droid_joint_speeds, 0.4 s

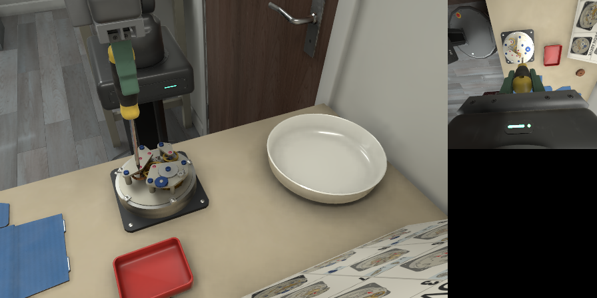R joints 1 29 71 0 80 -93, 571 -77 246, 0 0 -100, 100 4 0, 32. Torso joints 460. Camera 975 -101 485, -68 27 -69, 36 93 1

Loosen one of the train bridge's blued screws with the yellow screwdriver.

[0.05, 0.01, -0.01, 0.00, 0.01, 1.88, 1.00, 0.000]
